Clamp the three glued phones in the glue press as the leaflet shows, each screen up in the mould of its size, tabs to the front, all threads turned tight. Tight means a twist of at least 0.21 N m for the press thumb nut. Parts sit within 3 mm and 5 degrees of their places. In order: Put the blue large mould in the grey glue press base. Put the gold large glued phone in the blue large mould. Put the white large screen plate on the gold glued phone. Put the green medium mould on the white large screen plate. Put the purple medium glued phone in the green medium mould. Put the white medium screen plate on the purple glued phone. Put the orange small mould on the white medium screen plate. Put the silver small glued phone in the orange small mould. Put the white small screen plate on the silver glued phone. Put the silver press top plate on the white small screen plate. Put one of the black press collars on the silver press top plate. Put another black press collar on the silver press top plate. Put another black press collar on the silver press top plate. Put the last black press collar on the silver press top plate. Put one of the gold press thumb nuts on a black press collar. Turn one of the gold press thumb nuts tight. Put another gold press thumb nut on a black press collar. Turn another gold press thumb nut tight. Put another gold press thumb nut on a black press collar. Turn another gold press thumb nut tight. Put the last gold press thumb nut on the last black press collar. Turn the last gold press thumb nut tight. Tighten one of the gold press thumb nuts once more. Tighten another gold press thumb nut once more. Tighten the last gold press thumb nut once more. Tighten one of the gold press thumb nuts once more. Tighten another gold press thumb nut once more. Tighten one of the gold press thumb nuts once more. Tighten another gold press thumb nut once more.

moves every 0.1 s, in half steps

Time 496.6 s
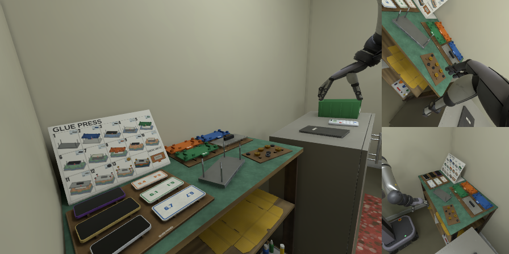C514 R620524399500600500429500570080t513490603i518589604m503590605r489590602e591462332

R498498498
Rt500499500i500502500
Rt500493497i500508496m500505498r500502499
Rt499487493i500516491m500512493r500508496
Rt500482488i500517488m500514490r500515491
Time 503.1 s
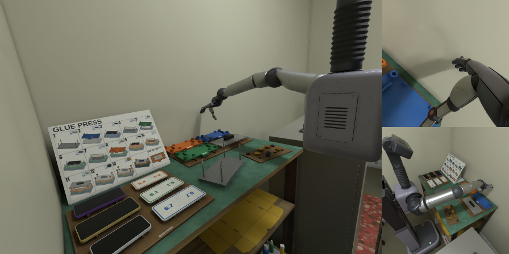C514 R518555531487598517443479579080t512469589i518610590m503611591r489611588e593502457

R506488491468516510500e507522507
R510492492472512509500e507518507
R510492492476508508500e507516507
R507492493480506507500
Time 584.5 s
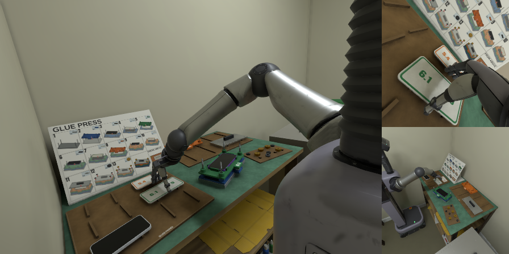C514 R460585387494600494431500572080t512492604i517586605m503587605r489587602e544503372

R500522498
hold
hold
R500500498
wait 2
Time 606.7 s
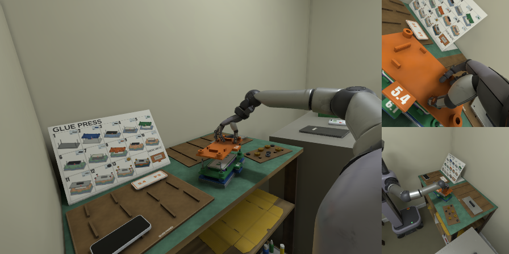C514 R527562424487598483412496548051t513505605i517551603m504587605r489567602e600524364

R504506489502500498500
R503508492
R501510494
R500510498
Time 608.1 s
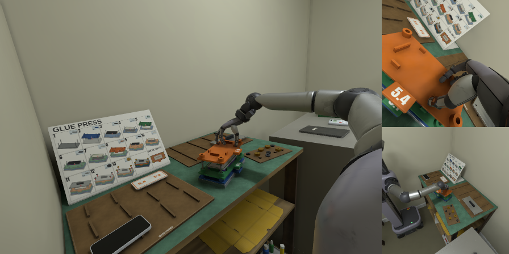C514 R527564423487598485412496548051t512505605i517551603m504587605r489567602e602525364

R500490498498502500500
R502484500500504498500
R500486500500504498500
hold
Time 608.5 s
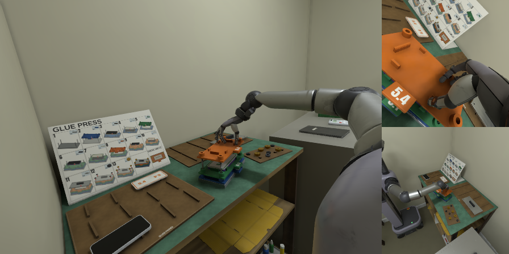C514 R528563424488598485413497549051t512505605i517551603m504587605r489567602e602524364

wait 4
R499496496
hold
hold
hold
R498500498
R498504498
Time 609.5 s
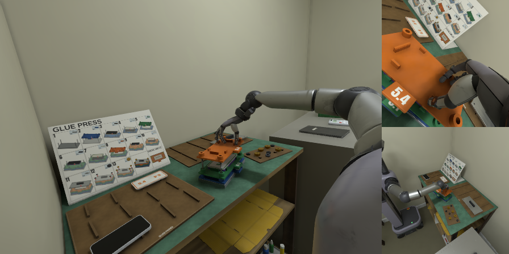C514 R528563423488598485413497549051t512505605i517551603m504587605r489567602e602524363

R498508498
R498510498
R498512498
R498512498
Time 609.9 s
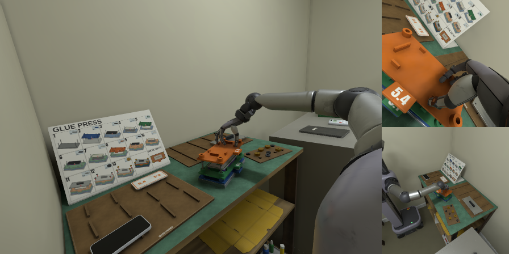C514 R528565424488598485413497549051t512505605i517551603m504587605r489567602e602525364

R498512498
R498510498
R501510496
R501512496
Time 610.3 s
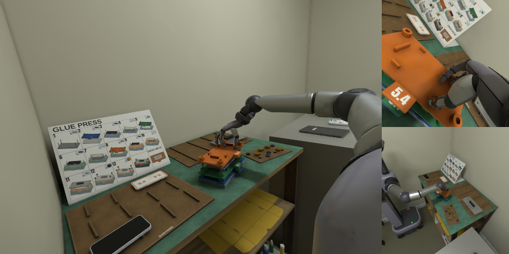C514 R528568423488598485413497549051t512505605i517551603m504587605r489567602e602525364

R498512498
R498512498
R498510498
R498510498500500502500t503531495m500468498
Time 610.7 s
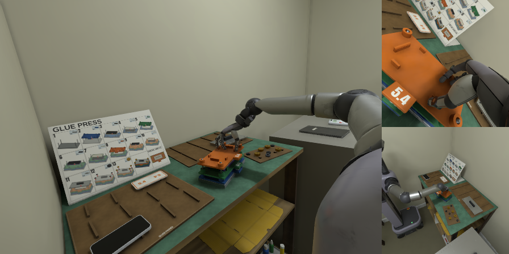C514 R528570424488598485413497549051t512505605i517551603m504587605r489567602e602526364

R498510498
R498512498
R498498498
hold
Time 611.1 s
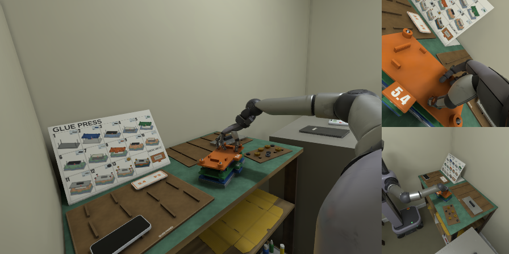C514 R528570424488598485413497549051t512505605i517551603m503587605r488567603e602526364

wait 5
R500498498
R500500498
R500504498502500502500
R500508498
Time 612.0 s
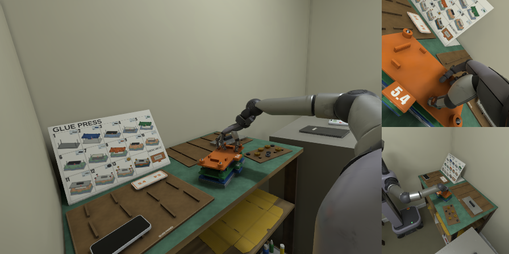C514 R528570424487598485413496549051t513505605i517551603m503587606r488567603e602526364

R500512498
R498498500
hold
hold
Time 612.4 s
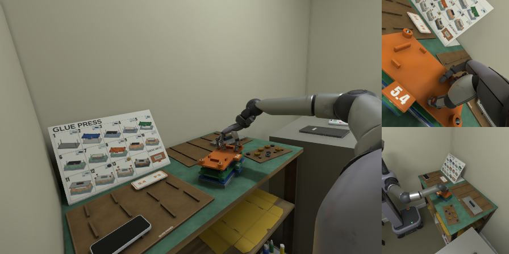C514 R528570424487598485413496549051t513505605i517551603m503587606r489567603e602526364

R498498498t501531495m501469497r501500500
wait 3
R500496498
R500492498500500500500
hold
Rt500531494
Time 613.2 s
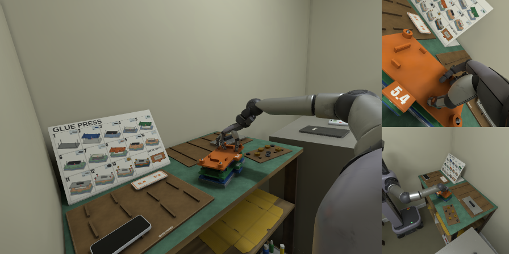C514 R528570424487598485413496549051t513505605i517551603m503587606r489567603e602526364

R498498498
R498504498
R498508498
R500510498
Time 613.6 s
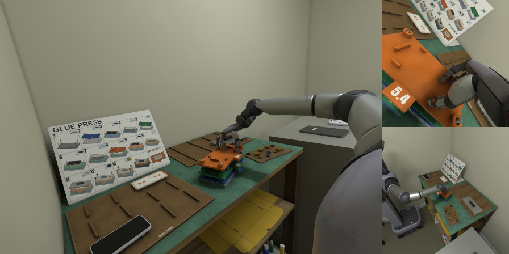C514 R528570424487598485413496549051t513505605i517551603m503587606r489567603e602526364

R500512498
R498498498
hold
hold
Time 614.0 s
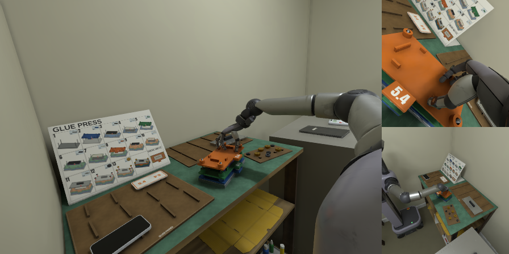C514 R528570424487598485413496549051t513505605i517551603m503587606r490567602e602526364

hold
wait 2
R500496500t500530495m501470497
R500494500
R500492500502498500500
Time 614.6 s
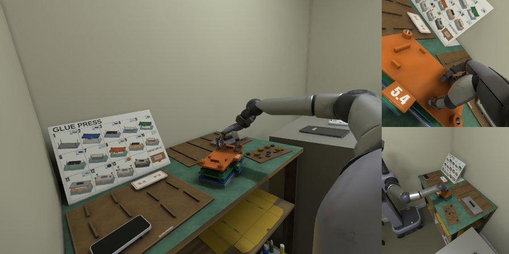C514 R528570424487598485413496549051t513505605i517551603m503587606r490567602e602526364

Rt499532495m501469497
hold
R500502498
R500506498
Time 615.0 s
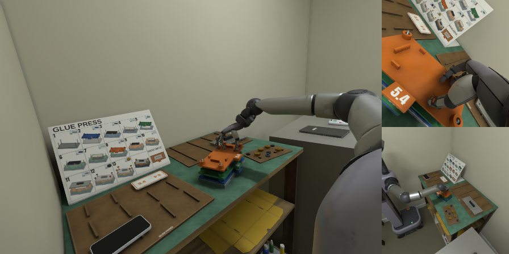C514 R528570424487598485412496548051t513505605i517551603m503587606r490567602e602526364

R500510498
R498510498
R498510498
R498510498
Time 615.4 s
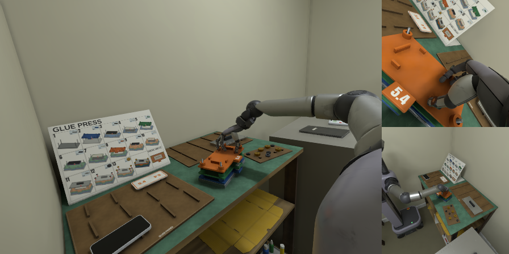C514 R528572424487598485412495548051t513505605i517551603m503587606r490567602e602526364

R500508498
R500508498
R500510498
R498508498
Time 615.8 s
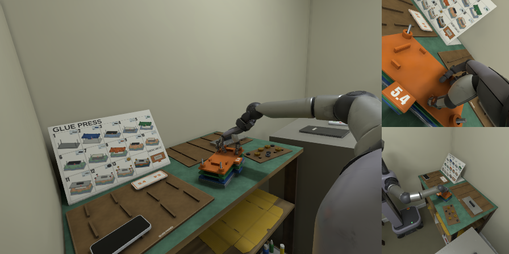C514 R528574424487598485412496548051t513505605i517551603m503587606r490567602e602527364

Rt499530495m502470498
R498500498
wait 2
R500502498t499517499m501483500
Rt500502500m500498500
Rt500499500i500501500m500501500r500502500
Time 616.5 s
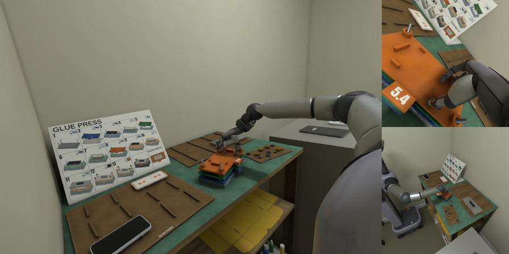C514 R528575424487598485412496548052t513504605i517551603m504588606r490567603e602527364

Rt500498500i500503500m500503499r500503500
Rt499497500i500505501m500503499r500505500
Rt499493500i500512502m500507496r500510500
Rt499486498i500528504m500512493r500519500
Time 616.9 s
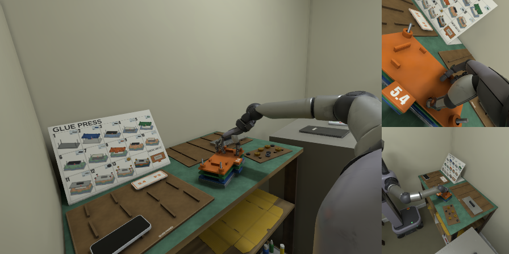C514 R528575424487598485412496548061t513501605i517556604m504592604r489573603e602527364

Rt500485497i500527502m500509494
Rt500489497i501522499m500504498r500510499
Rt500496498i501510497m500498501
Rt500502501m500495504
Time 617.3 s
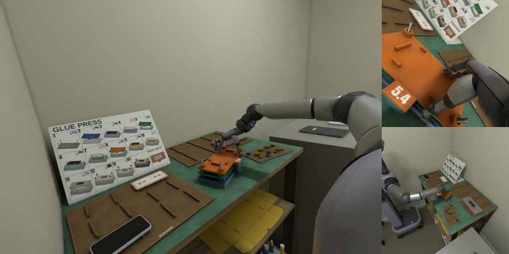C514 R528575424487598485412496548080t513486602i518584606m504600599r489589602e602527364

Rm500493504
Rt500503501m500493504
Rt500502501i500504499m499493503
hold
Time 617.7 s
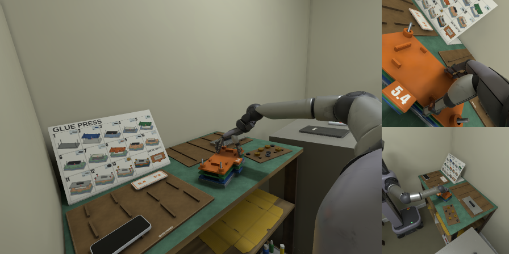C514 R528575424487598485412495548080t513490603i518585606m504592604r489589602e602527364

Rm500497501
hold
hold
R498490498
R498474498
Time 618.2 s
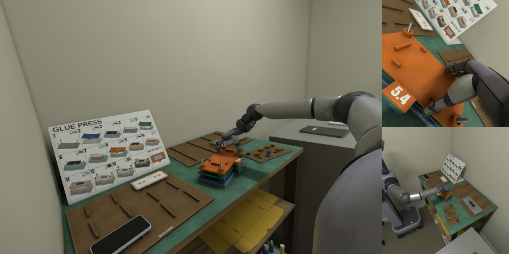C514 R528575424487598485412496548080t513490603i518588605m504589605r489589602e602527364

R498458498
R500454498
R500462498
hold
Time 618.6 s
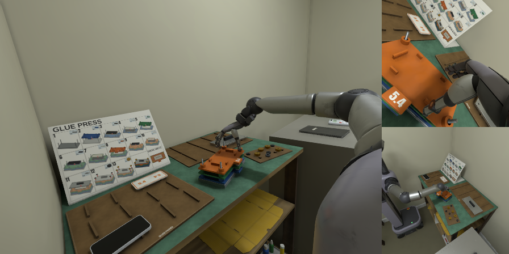C514 R528569424487598485412495548080t513490603i518588605m504589605r489589602e602525364

R498490500
hold
hold
hold
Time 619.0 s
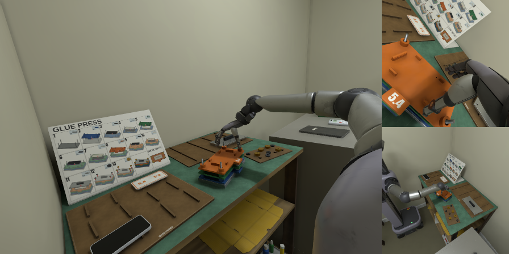C514 R528567424487598485412495548080t513490603i518588605m504589605r489589602e602525364

R485496483500502500500t500503501i500495501m500495500r500495500
R466492465
R444486441500504498500t500503501m500495500
R427484423502506498500t500503501m500499500
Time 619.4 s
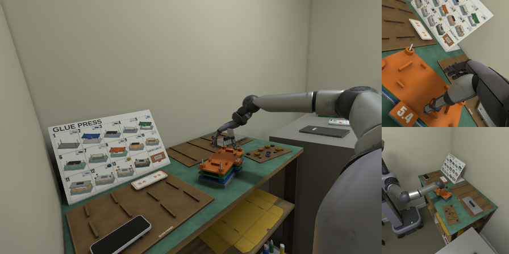C514 R521566417487598486413496550077t513493604i518583606m504584605r489584602e602524363

R416480413502508498500t500511502i500494501m500497500
R411480408502510498500t500503500i500499500m500499500e484470501
R409484408503510496500t500508502i500496501m500497501e470466507
R409490408501508496500t500496499i500503499m500501500
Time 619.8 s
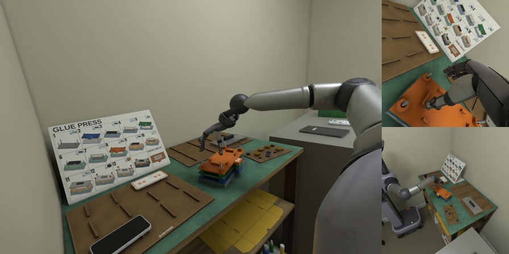C514 R506563402488599488416497554068t513500606i518580606m504582605r489584602e599519363

R409502408500508498500
R409512408500508498500
R411520408502508498500
R411522408502508498500e414452504
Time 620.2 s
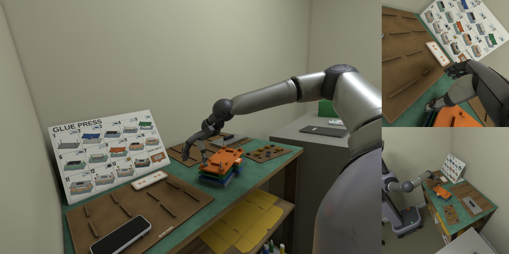C514 R492565388490599490418498558074t513496605i518583605m504583605r489584602e588509365

R411524408502510498500e404456501
R409524408500510498500e395460497
R409524408500510498500e388464492
R409524408500508498500e384472487
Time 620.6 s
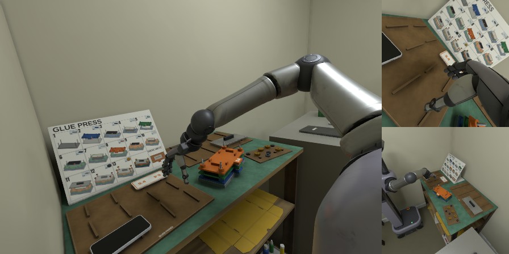C514 R474570370491599491422498563074t513496605i518583605m504583605r489584602e570502364

R411522408500508498500e384482481
R411522408500510498500e381488472
R411524408502510498500e378496465
R411522408502508498500
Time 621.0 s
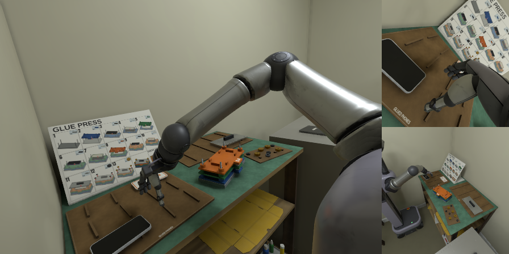C514 R458574354492599493426499567074t513496605i518583605m504583605r489584602e549499360

R413522411502508498500
R420522418500508498500
R435518433500506498500
R454512451500504498500
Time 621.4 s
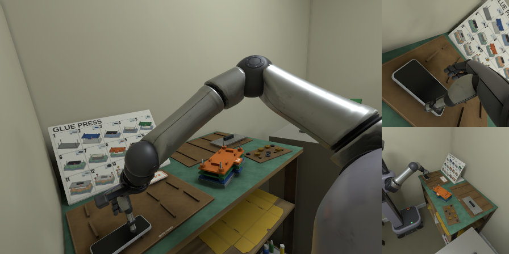C514 R445578340494600493429500570074t513496605i518583605m504583605r489584602e530500351

R475504471
hold
hold
R500500500
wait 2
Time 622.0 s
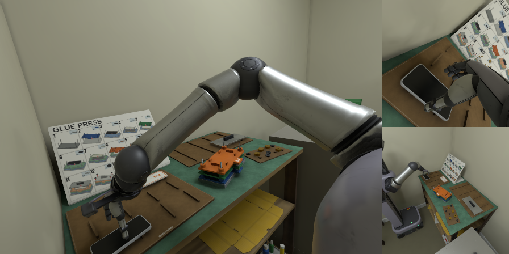C514 R442578338494600494429500570074t513496605i518583605m504583605r489584602e526501348

hold
hold
R502500500e503506507
hold
hold
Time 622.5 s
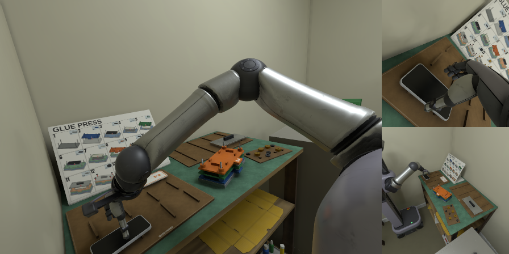C514 R443579338494600494429500570074t513496605i518583605m504583605r489584602e526502349

R500498500
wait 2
R500512498
R501526496500502500500
R501534496
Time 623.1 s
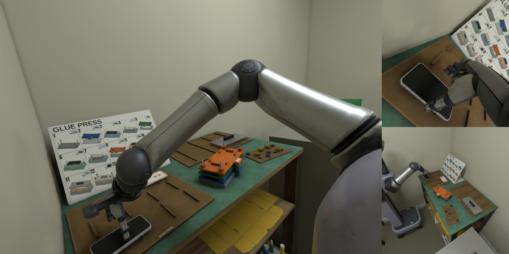C514 R443580338494600494429500571074t513496605i518583605m504583605r489584602e526503349

R499532496
R500528498
R500522498
R500514500
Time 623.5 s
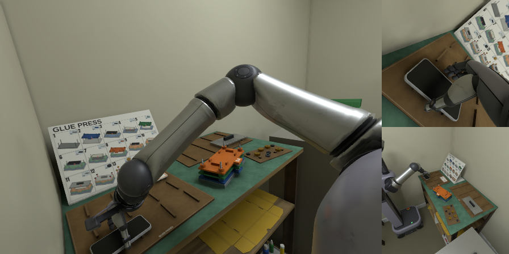C514 R443585338494600494430500571074t513496605i518583605m504583605r489584602e524505349

hold
hold
hold
Rt500503500i500495500m500495500r500496500
Rt500511500i500489500m500489500r500488500
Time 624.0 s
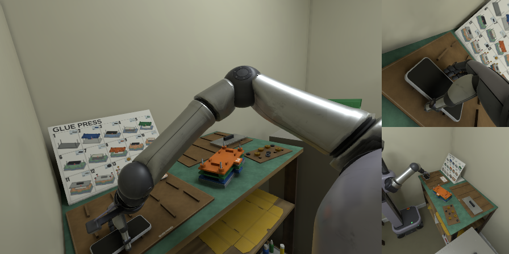C514 R443587338494600494430500571073t513496605i518582605m504582605r489583602e523505349

Rt500505501i500497501m500498501r500493500
Rt500498499i500498500m500498500r500498500
Rt500503500i500496500m500498500r500499500
Rt500513500i500490500m500494499r500498500
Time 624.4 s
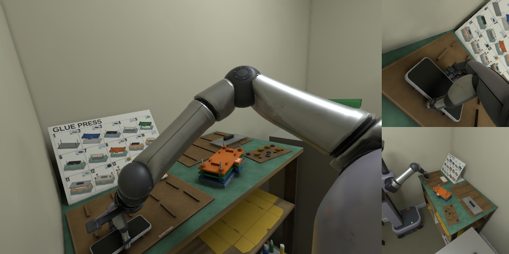C514 R443587338494600494430500571062t513500605i518575605m504576605r489576602e523505349

Rt501523499i500487499m500493499r500497500
Rt501524499i499487499r500496500
R502496498t501524498i499486499m500493499
R504480503
R510460510
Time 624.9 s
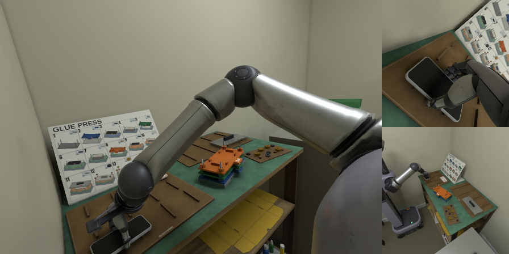C514 R443586338494600494430500571060t513502605i517574605m504575605r489575602e524505349

R533450532502498500500m500493500e551474524
R557452555502496500500
R576456575500494500500
R582460582500494500500
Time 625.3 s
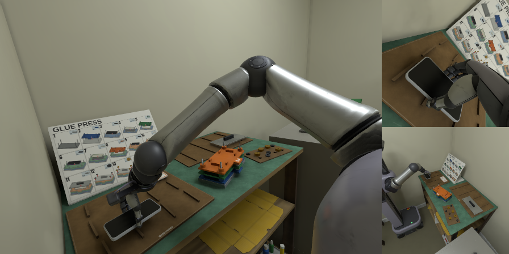C514 R451578347494600494428500570059t513502605i517574605m503575605r489575602e535500354

R584462585500494500500
R584464583500494500500e613496537
R584464585500494500500
R584464585500494498500
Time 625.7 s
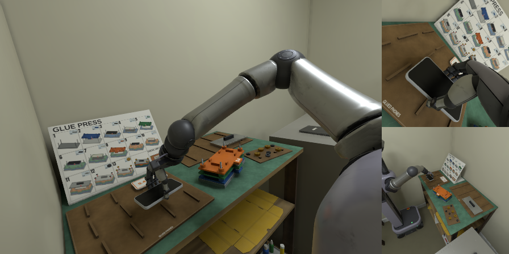C514 R466572362494600494426499567059t513502605i517574605m503575605r489575602e555498361

R584464585500494498500
R584464583500492500500e609522514
R584468585500494500500e606532511
R586472585500494500500e598538508
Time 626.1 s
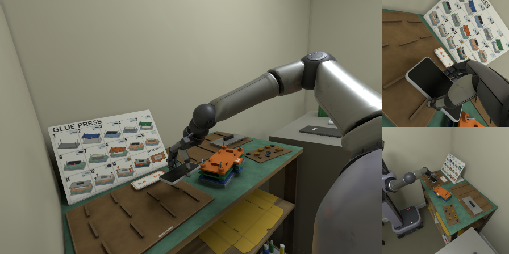C514 R481566378494600493423500564059t513502605i517574605m503575605r489575602e575501364

R586478587500494498500t499524498e589540502
R586484587500492498500e581546501
R586490587
R588494587502494500500
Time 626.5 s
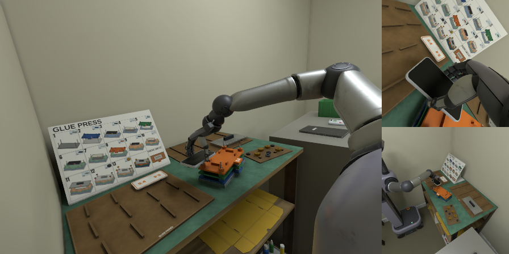C514 R497563394494600492421500561059t512502605i517574605m503575605r489575602e590509364

R588498587502494500500
R586502587502492498500
R582510584500492498500
R573518577
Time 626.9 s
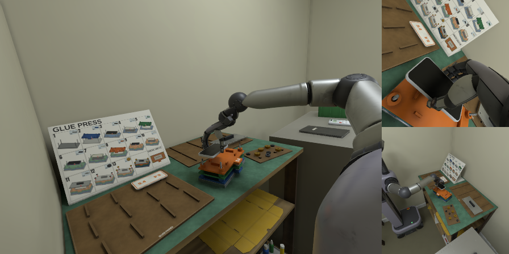C514 R512563409495600493418500557059t512502605i517574605m503575605r489575602e598517363

R553528555500496500500
R529532530
R510524510
hold
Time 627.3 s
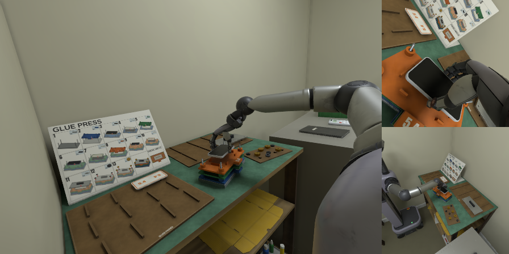C514 R519569417495600492417500556059t512502605i517574605m503575605r489575602e600520363

R500502498502500498500
hold
hold
R501506492
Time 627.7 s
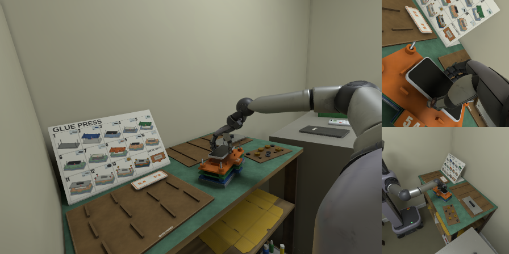C514 R519569417495600493417500556059t512502605i517574605m503575605r489575602e600520363

R503514486500500498500
R504518489
R501516492
R501516496
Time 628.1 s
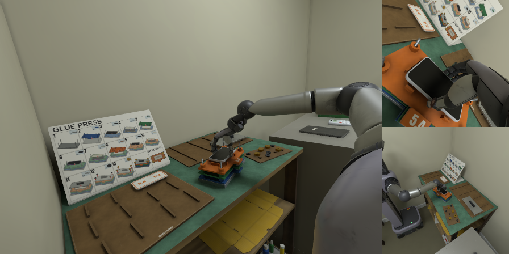C514 R520572416496600493417500556059t512502605i517574605m503575605r489575602e601521363

R500514498e502512502
R500510498
hold
hold
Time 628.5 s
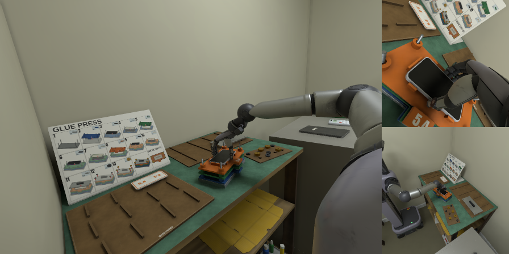C514 R520575416496600493417501556059t512502605i517574605m503575605r489575602e602523363

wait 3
R498496498
hold
hold
R498498498t500512500i500493500m500496499r500498500
Rt499500500i500500501m500499500r500500501
Rt500499500i500502500m500502500r500502500
Rt500498500i500503500m500503500r500503500
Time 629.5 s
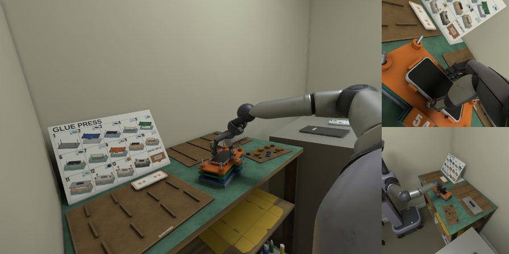C514 R520575415496600493417501556063t512500604i517576606m503576605r489576603e602523363

Rt500497500i500504499m500504500r500504499
Rt500494500i500507500m500507500r500507500
R498500498t500497500
hold
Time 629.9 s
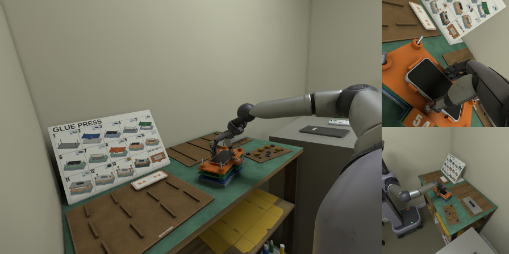C514 R520574415496600493417500556075t512495604i517583605m503582605r489583602e602523363

Rt501500500m500501500
hold
R500498498
hold
R498486498
R494468497
